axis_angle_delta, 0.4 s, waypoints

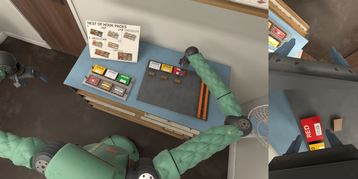R 832 -448 68, 0 0 -100, -99 13 0, 76. L 445 469 291, 0 0 -100, -34 94 0, 110. Base. Camera 214 -148 1000, 37 5 -93, 17 -99 2

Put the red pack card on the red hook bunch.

right position: 0.0 0.0 -3.2; rotation: -0.64 -0.75 -0.18 0.3
left position: 0.0 0.1 0.0
base: 0.0 0.0 0.0
